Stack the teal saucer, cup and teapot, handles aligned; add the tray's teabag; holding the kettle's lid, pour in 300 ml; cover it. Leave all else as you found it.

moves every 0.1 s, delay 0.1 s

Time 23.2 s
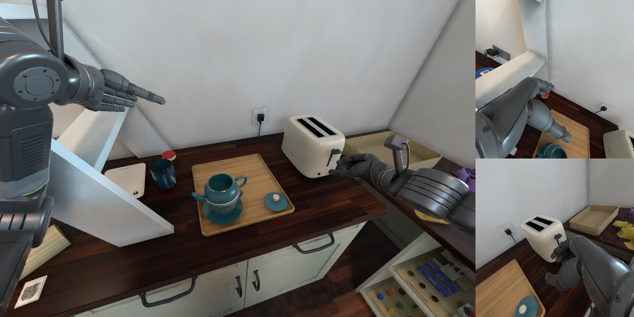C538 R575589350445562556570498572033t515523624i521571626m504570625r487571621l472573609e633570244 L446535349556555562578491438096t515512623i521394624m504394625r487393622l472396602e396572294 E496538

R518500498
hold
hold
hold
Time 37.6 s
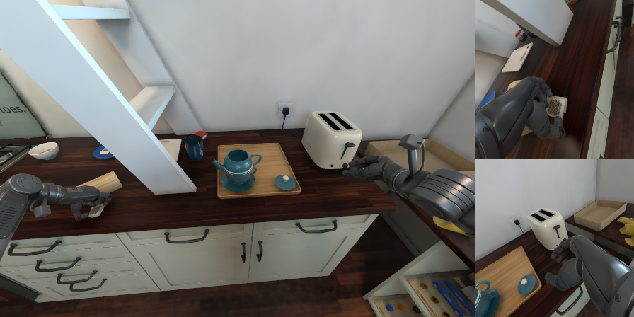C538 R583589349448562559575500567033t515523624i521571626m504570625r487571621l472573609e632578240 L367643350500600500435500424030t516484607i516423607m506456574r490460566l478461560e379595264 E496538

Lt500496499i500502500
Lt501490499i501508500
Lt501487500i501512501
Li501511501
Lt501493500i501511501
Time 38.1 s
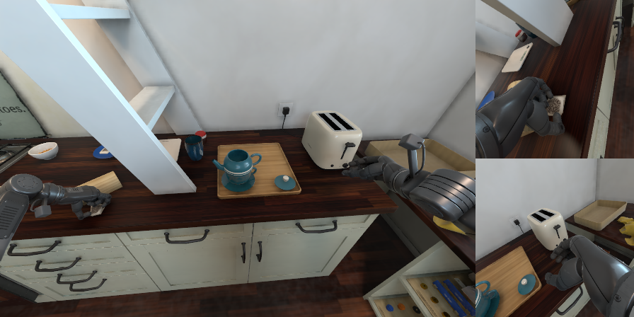C538 R583589349448562559575500567033t515523624i521571626m504570625r487571621l472573609e632578240 L367643350500600500435500424017t517475606i517431607m506456574r490460566l478461560e379595264 E496538

Li501504501
Lt500504500i501505500
Lt500504500i500502500
Lt500501499i500505499m500500498r500500498l500500498
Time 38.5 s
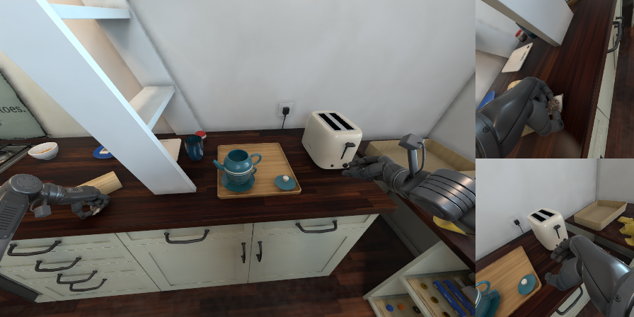C538 R583589349448562559575500567033t515523624i521571626m504570625r487571621l472573609e632578240 L367643350500600500435500424011t517472606i518437607m506457574r490460566l478461560e379595264 E496538

Lt500496499i500506498m500500497r500500497l501500497
L499503498m500500497
L499498498t501495499i501505499m500500497r500500497l501499497
L499492498t501496500i501505500m500500497r500500497
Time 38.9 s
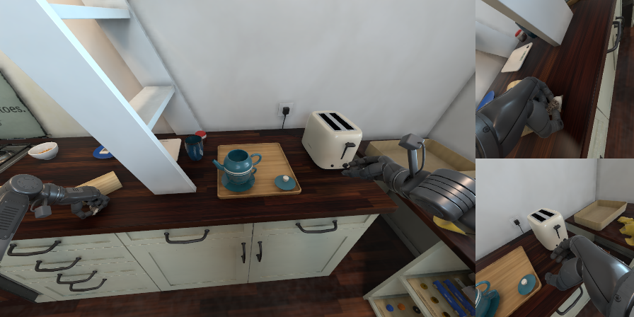C538 R583589349448562559575500567033t515523624i521571626m504570625r487571621l472573609e632578240 L367643350500600500435500424006t517470605i519442605m506457571r490460563l479461557e379595264 E496538

L497480497t501496499m500500497l500500498
L494470494t500496499i500504499m500500497r500500497l500500498
L490461490t500498500i500503500m500500497l500500498
L489457487i500502501m500500497r500499497l500499498
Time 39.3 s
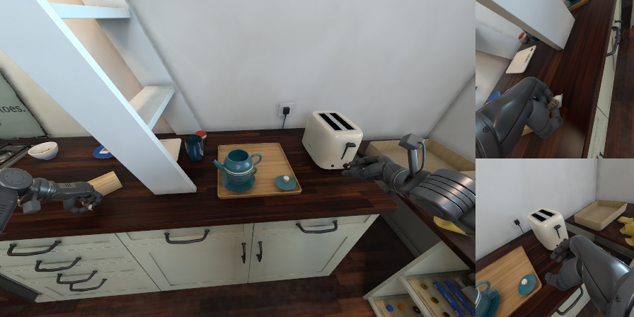C538 R583589349448562559575500567033t515523624i521571626m504570625r487571621l472573609e632578240 L366635348500600500435500424000t518466604i519447605m507457567r490460560l479460554e377593262 E496538

L487455487i500501501m500499499r499499499
L488459487t500500501i500501501m500499501l500500501
L492474492m500500503r500499502
L497489497m500500504r500500503l500501503
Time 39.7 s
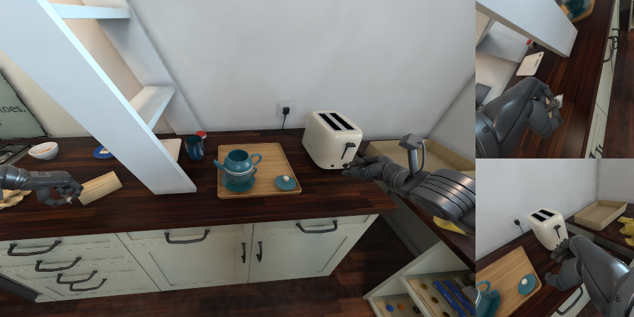C538 R583589349448562559575500567033t515523624i521571626m504570625r487571621l472573609e632578240 L361618343500600500435500424000t518466606i519447607m507456566r490459558l478459553e372586259 E496538

Lm500501504r500500503
Lm500500503r500501503l501501503
Li500501500m500500503
Lr500500502
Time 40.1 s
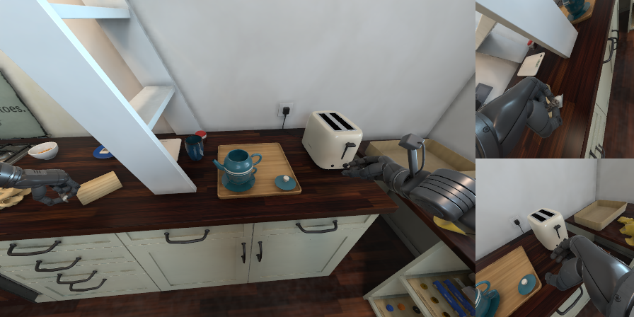C538 R583589349448562559575500567033t515523624i521571626m504570625r487571621l472573609e632578240 L360617343500600500435500424000t518466606i519447608m507457570r490459562l479461557e372585259 E496538

L510496497500498499500l500500501
L531491492499494496500m500500501r500500502
L547486488499492494500m500500501l500500501e492506472
L555484486498491494500
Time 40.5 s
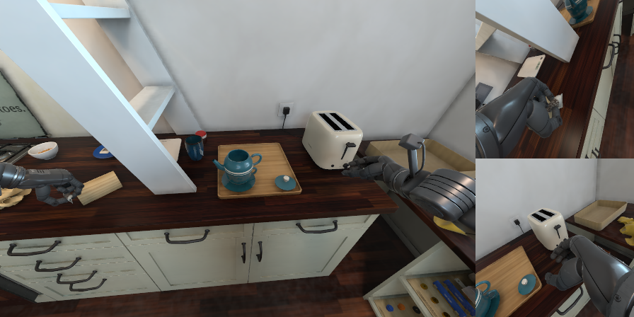C538 R583589349448562559575500567033t515523624i521571626m504570625r487571621l472573609e632578240 L368614341504600499440501420000t518466606i519447608m507457571r490460564l479461558e371586255 E496538

L555484486498491493500m500500501
L555484487498491493500
L553485488498491493500
L553484488498490493500
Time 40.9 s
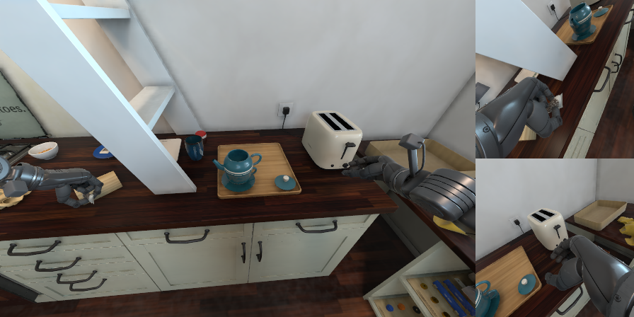C538 R583589349448562559575500567033t515523624i521571626m504570625r487571621l472573609e632578240 L391608335512599497450504413000t518466606i519447608m507457572r490460565l479461558e368588246 E496538

L553485487498490492500
L553484487499491492500
L554485490499491492500
L555486494498491493500
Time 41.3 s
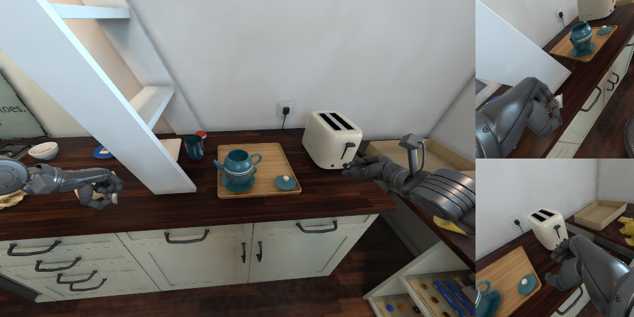C538 R583589349448562559575500567033t515523624i521571626m504570625r487571621l472573609e632578240 L413601330522597498463507407000t518466606i519447608m507457572r490460565l479461558e368589243 E496538

L554487502498491493500m499500501
L553488511498490493500
L551490521498490492500
L547493529498491493500
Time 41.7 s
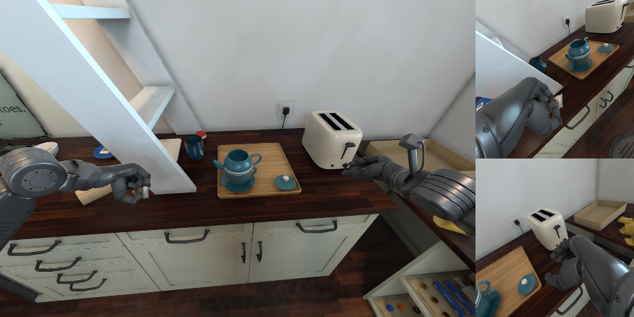C538 R583589349448562559575500566033t515523624i521571626m504570625r487571621l472573609e632578240 L436596332532595499477507403000t518466606i519447608m506457573r490460565l479461558e373593254 E496538

L544495535498492493500
L542496538499492494500
L541496538499492494500
L541496539499492495500
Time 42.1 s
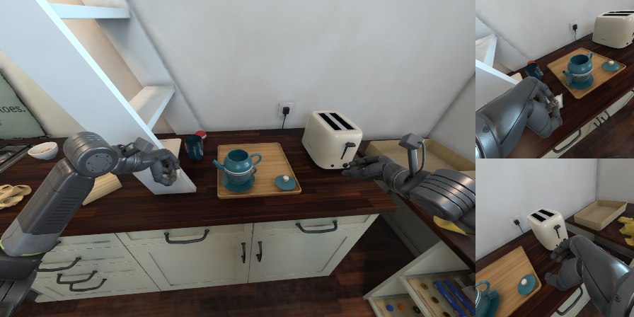C538 R583589349448562559575500566033t515523624i521571626m504570625r487571621l472573609e632578240 L455594346541591500489505401000t518466606i519447608m506457573r490460565l479461558e387597273 E496538

L540497539499492495500
L540497539500492494500
L539497539500492494500
L539497539499492494500
